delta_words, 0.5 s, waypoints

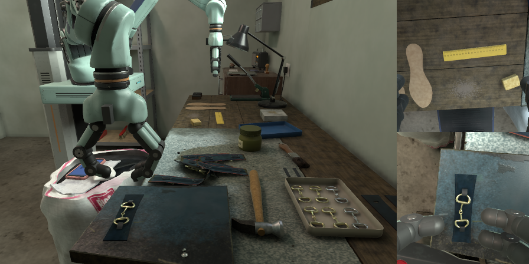R -154 249 471, 0 100 0, 100 0 -1, 43, tips 0 -35 159, 15 31 160, -15 31 160. L 82 129 1318, 0 100 0, -7 0 -100, 152, tips 0 92 177, 15 -91 178, -15 -91 178. Camera 357, 0 32 95, 100 1 0

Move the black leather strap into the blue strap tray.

R right 1 down 33 near 10 tipnear 1 tipright 1 open 1t500500499i500502500m500502500 L right 0
